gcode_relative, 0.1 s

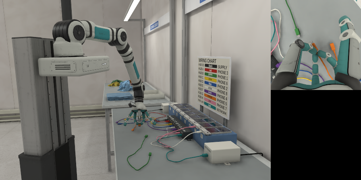R 256 463 897, 11 -40 -91, -24 88 -41, 6, tips 0 -9 130, 93 -31 143, 9 9 133, -9 9 133, -98 -32 141. Base. Camera 636 -948 1366, -27 95 -16, 96 27 -3

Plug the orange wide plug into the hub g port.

G91 G1 X5.7 Y-7.2 Z2.8 A-0.6 B-0.2 C5.1 S0.0
